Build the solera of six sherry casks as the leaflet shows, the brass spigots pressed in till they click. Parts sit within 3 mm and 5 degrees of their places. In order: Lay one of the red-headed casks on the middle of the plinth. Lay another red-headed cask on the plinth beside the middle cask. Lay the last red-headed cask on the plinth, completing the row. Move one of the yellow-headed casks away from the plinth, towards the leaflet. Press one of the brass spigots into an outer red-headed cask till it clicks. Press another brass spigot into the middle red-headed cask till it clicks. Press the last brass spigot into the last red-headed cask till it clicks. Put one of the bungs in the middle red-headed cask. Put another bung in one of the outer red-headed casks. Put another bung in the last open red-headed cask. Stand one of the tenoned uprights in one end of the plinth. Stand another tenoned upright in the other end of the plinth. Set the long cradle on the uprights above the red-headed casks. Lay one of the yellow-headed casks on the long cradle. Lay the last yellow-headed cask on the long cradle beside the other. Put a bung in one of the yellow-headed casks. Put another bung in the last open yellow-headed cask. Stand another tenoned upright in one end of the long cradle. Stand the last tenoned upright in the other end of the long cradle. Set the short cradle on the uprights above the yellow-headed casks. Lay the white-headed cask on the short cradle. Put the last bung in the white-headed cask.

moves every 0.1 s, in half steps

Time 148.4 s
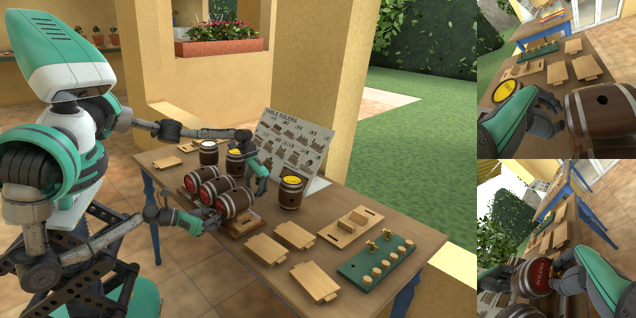C526 R484660470574510567563527427009t514533625i525556626m506557624r490543556l478542551e368660403 L515656497479596482417492555016t515469624i524438626m506438625r490460566l479461560e429618552

Rt500491500i499514499m500513501r500497503 L505442506
Ri499512499r500498506l501498505 L504436505
R496498498t501495499i500507499m500506500r500499504l501499504 L503438503
R493498495t501499499i500501500r500500503 L503444503
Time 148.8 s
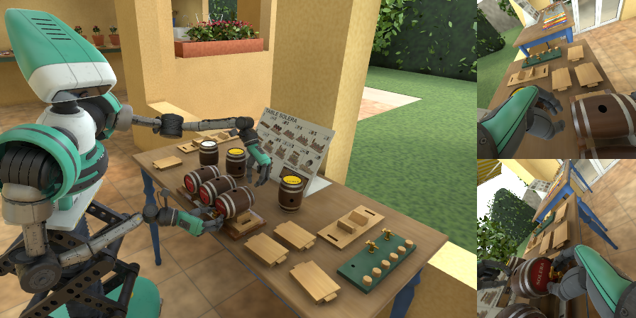C526 R483660470574510567563527427029t514525625i523569625m506569625r490540561l479540555e368660403 L516644498479596482417492555016t515469624i524438626m506438625r490460566l479461560e431612553

R489498493r500501504l501499503 L503458503
R486498493 L501472502
R489498493r500501503l500499503
R492498494r500500502 L500494500
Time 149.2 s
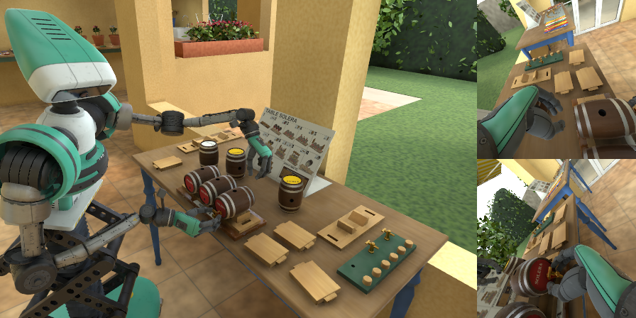C526 R481660469574510567563527427028t515525624i524568626m506569625r490541564l479539558e365660402 L517637498479596482417492555016t515469624i524438626m506438625r490460566l479461560e432609553

R495498497 L500500500
R496498498r500499501l500501501
hold
hold
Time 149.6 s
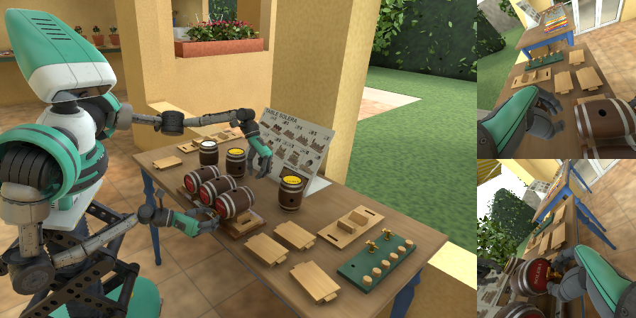C526 R480660468574510567563527427028t515525624i524568626m506569625r490540566l478539559e364659401 L517637498479596482417492555016t515469624i524438626m506438625r490460566l479461560e432609553

hold
R500484500 L497500505502498499500
R502466499 L492500512502496496500
R502438499e514502498 L485488531504492489500
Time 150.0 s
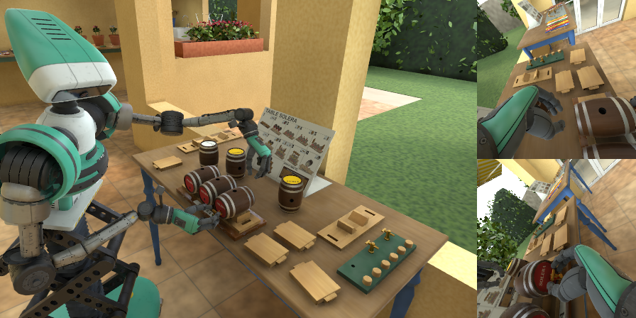C526 R480655468574510567563527427028t515525624i524568626m506569625r490540566l478539560e365660401 L516637500481597483416493553016t515469624i524438626m506438625r490460566l479461560e431610554

R500416497501500502500e524504501 L480474548506488479500
R500398497e545504494 L478458563509484474500
R500392497e560504494 L479448571511478472500
R502394496e573502493 L484444574509474474500
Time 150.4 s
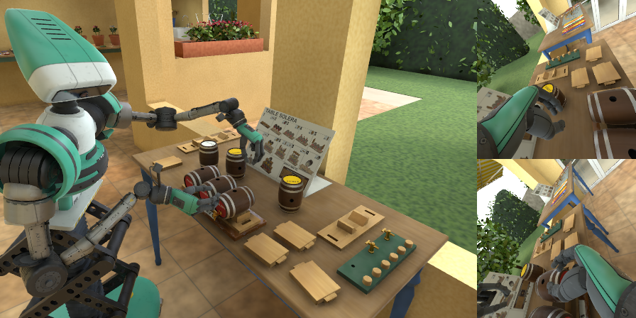C526 R480634467574510567562528427028t515525624i524568626m506569625r490540566l478539560e373660400 L512628514501599488409506541016t515469624i524438626m506438625r490460566l479461560e422610568

R502406496e574500498 L487446571508474475500
R503428497e556498507 L488446573508472475500
R502450499500502500500e533498514 L487446574509470477500
R500474500 L485446575507468478500
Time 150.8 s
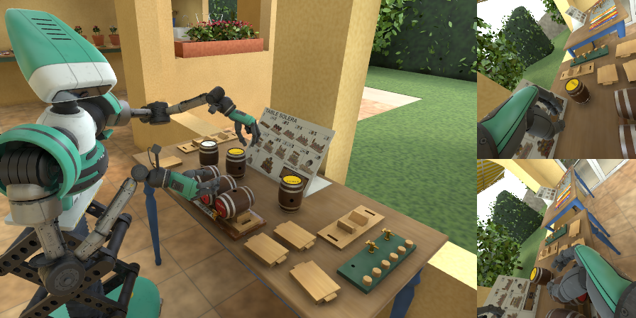C526 R480621466574510566562528427028t515525624i524568626m506569625r490540566l478539560e384660401 L511617530521598496405521522016t515469624i524438626m506438625r490460566l479461560e412607578

L483444575506468479500
R500500500 L481446576507468481500
L478448576507468481500
L477448575507468481500
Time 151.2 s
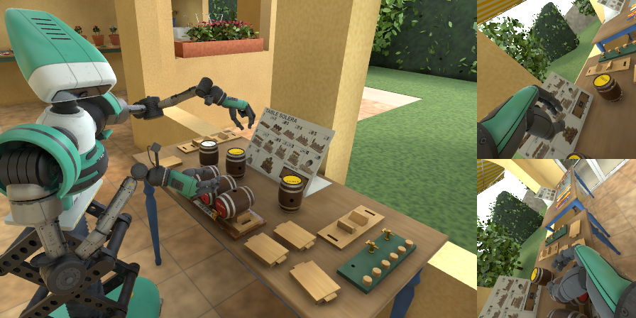C526 R481620466574510566562528426028t515525624i524568626m506569625r490540566l478539560e385660402 L507606546535594507406535501016t515469624i524438626m506438625r490460566l479461560e403603585

L477452569505470485500
L480462554504478489500
L487476534504486492500
L493488516502492496500
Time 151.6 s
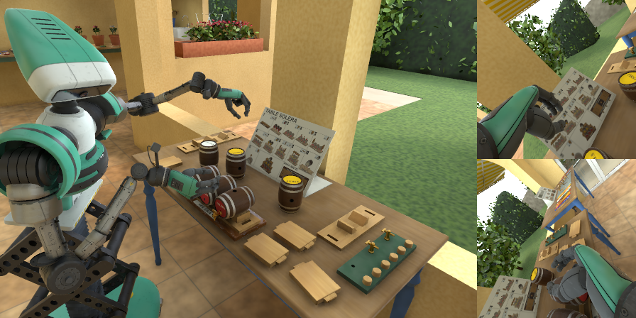C526 R480620467574510566562528426028t515525624i524568626m506569625r490540566l478539560e385660402 L504599556541590514410542489016t515469624i524438626m506438625r490460566l479461560e397600589

hold
L500500500
hold
hold
B502497507
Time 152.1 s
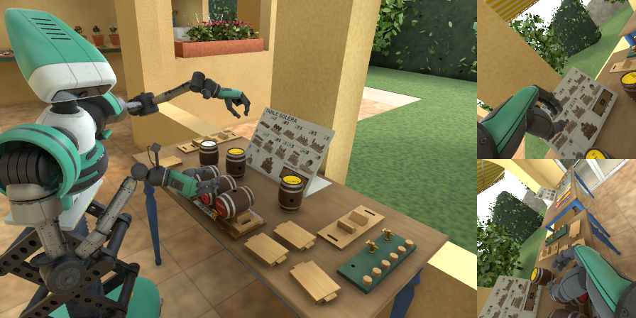C526 R480620467574510566562528426028t515525624i524568626m506569625r490540566l478539560e385660402 L504599557540590515410542488016t515469624i524438626m506438625r490460566l479461560e396600589

B506491519
B512485533
B517480546
B521475558
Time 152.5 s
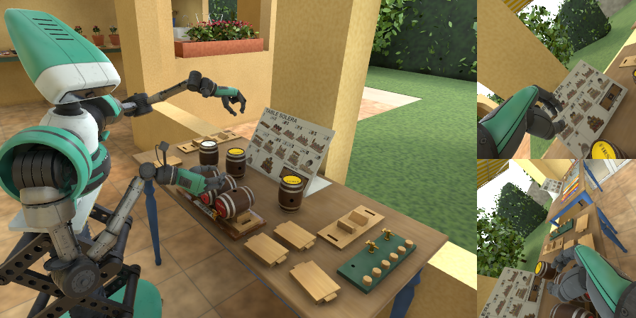C526 R486620473567510574569528434028t515525624i524568626m506569625r490540566l478539560e395660399 L499599565539590519412542479016t515469624i524438626m506438625r490460566l479461560e390600586

B525471567
B527469573
B529467577
B529466579
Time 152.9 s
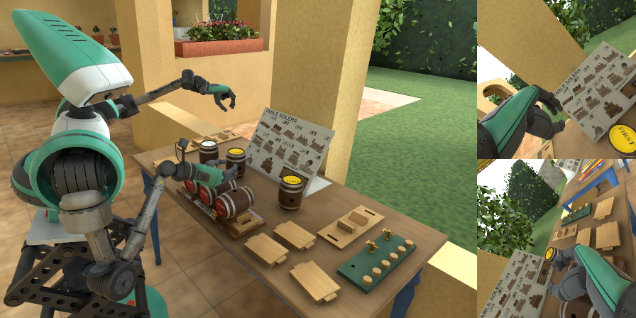C526 R494620488550510586582528450028t515525624i524568626m506569625r490540566l478539560e420660397 L488599581534590527418542461016t515469624i524438626m506438625r490460566l479461560e377600579

B529467577
B527470572
B524473565
B520476555
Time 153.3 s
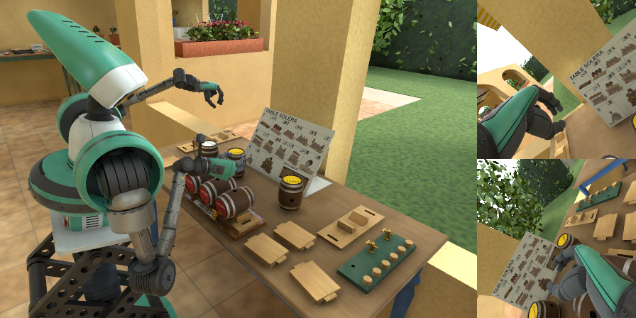C526 R499620504531510594590528467028t515525624i524568626m506569625r490540566l478539560e446660400 L474599594528590533428542445016t515469624i524438626m506438625r490460566l479461560e366600569

B515481543
B510487529
B505493515
hold
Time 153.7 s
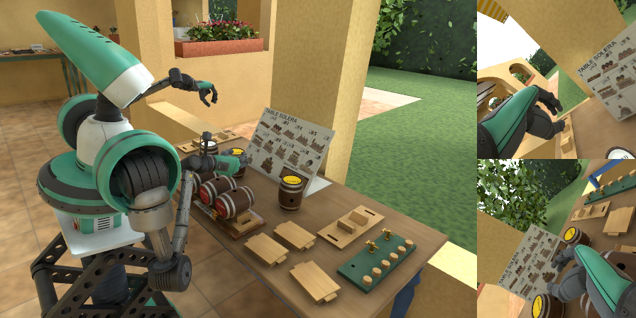C526 R500620509524510596592528474028t515525624i524568626m506569625r490540566l478539560e457660403 L469599597525590535432542440016t515469624i524438626m506438625r490460566l479461560e361600564

hold
hold
hold
R513504494497498500500t500499500i500501500
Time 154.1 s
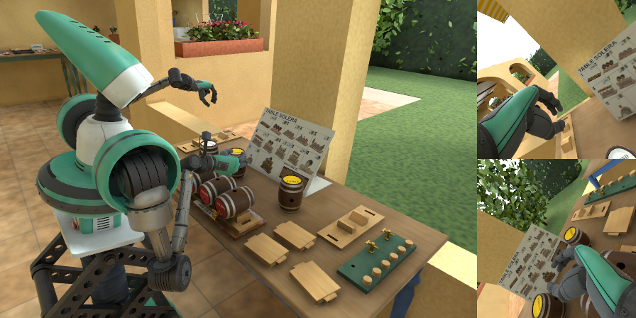C526 R500620509524510596592528474028t515525624i524568626m506569625r490540566l478539560e457660402 L468599597525590535432542440016t515469624i524438626m506438625r490460566l479461560e361600564

R528508487492494499500
R547512475483490499500
R564514464476488497500e557482456
R575516455471486493500m500501500e570472446
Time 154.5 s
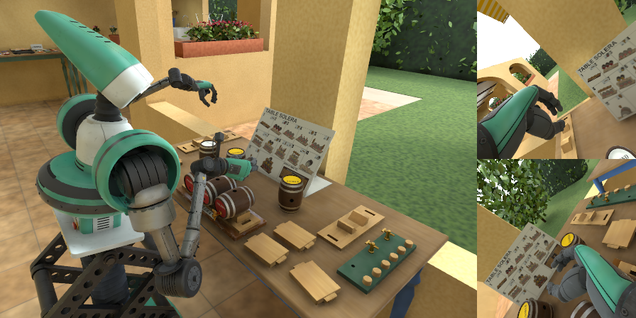C526 R510624504518522596595523477030t515524624i524569626m506569625r490540566l478539560e464658397 L468599597525590535432542440016t515469624i524438626m506438625r490460566l479461560e361600564

R579514451469484492500e573464441
R579514451467484492500e570456440
R579514451467484492500e566450442
R579514451467484492500e560446444
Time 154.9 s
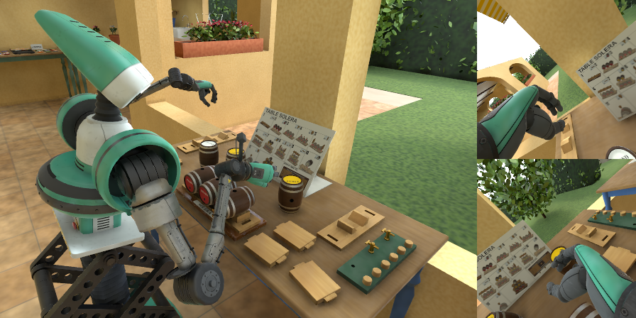C526 R526628494509544590598512484030t515525624i524569626m506570625r490540566l478539560e478649384 L468599597525590535432542440016t515469624i524438626m506438625r490460566l479461560e361600564

R579518451468484493500e555444448
R578516452468484493500e549440453
R578516452467484492500e544440460
R578514452467484492500e541440465
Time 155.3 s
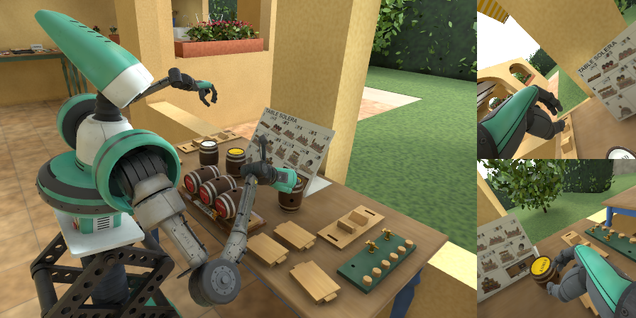C526 R542632483502563577600504494030t515525624i524569626m506570625r490540566l478539560e489637374 L469599597525590535432542440016t515469624i524438626m506438625r490460566l479461560e361600564

R578516452467484492500e538444473
R578516452467484492500e533448480
R576516454468484490500e531452487
R576516454469484492500
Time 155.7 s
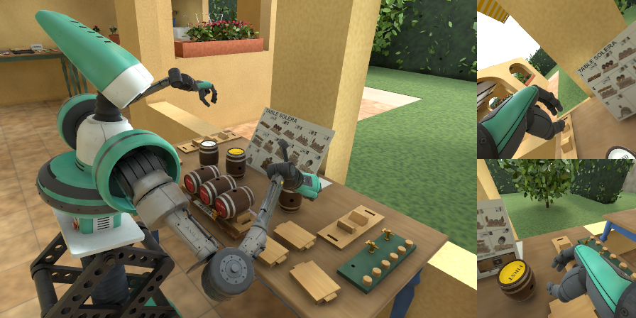C526 R558637473498580560600498506030t515525624i524569626m506570625r490540566l478539560e496626369 L468599597525590535432542440016t515469624i524438626m506438625r490460566l479461560e361600564

R576518454468484493500
R577516455467486492500
R576518457467486492500
R575518455468484490500
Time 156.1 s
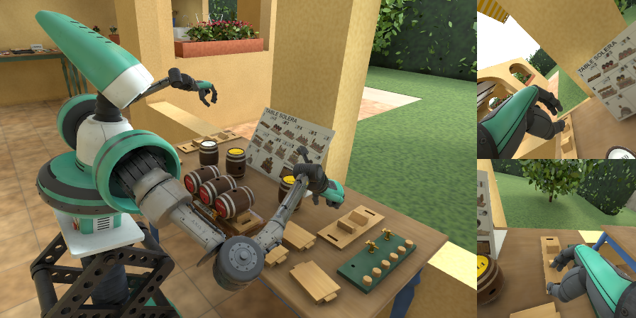C526 R574641463497592540598495518030t515525624i524569626m506570625r490540566l478539560e501620371 L469599597525590535432542440016t515469624i524438626m506438625r490460566l479461560e361600564

R575518455468484490500
R575520455467484492500
R575520455467484492500
R575520455467484489500
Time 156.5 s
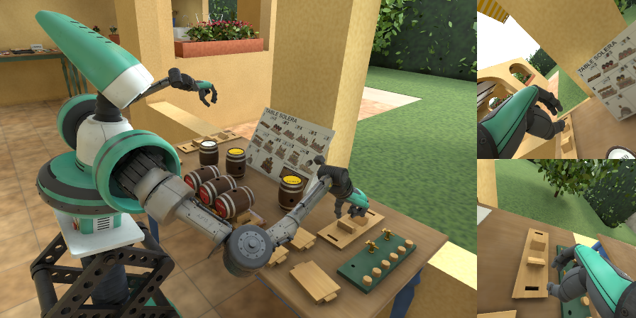C526 R590646453499599517595496531030t515525624i524569626m506570625r490540566l478539560e506618378 L469599597525590535432542440016t515469624i524438626m506438625r490460566l479461560e361600564

R574520458467484489500
R572520458468484490500
R566522460469486492500
R554528467475488492500
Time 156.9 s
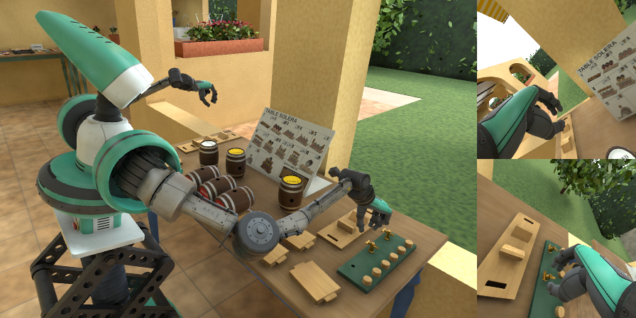C526 R604650443504600495591499541030t515525624i524569626m506570625r490540566l478539560e511615387 L469599597525590535432542440016t515469624i524438626m506438625r490460566l479461560e361600564

R537532479484492493500
R519532489490496495500
R507526496
R502516499
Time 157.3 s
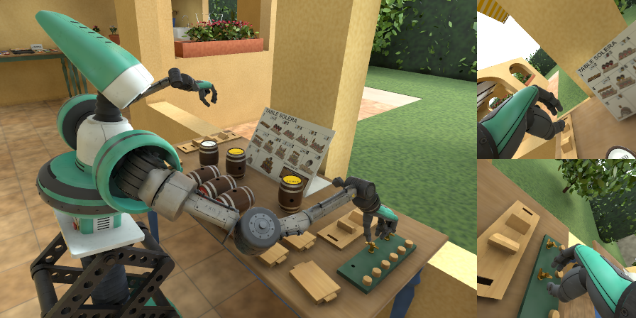C526 R608656441506599489590499544030t515525624i524569626m506570625r490540566l478539560e512615391 L469599597525590535432542440016t515469624i524438626m506438625r490460566l479461560e361600564

R500506500
hold
R500500500
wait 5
R500500503
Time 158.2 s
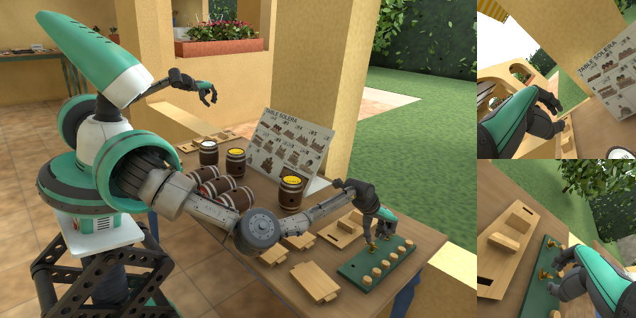C526 R608657441507599489590499544030t515525624i524569626m506570625r490540566l478539560e512616391 L469599597525590535432542440016t515469624i524438626m506438625r490460566l479461560e361600564

hold
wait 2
R500502503
R501508504
R501518504500498500500
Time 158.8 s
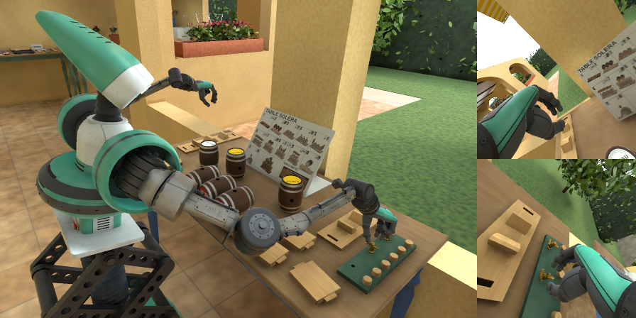C526 R608658442507599489590499544030t515525624i524569626m506570625r490540566l478539560e512616392 L468599597525590535432542440016t515469624i524438626m506438625r490460566l479461560e361600564

R501526504
R500532503
R501532502
R502526499
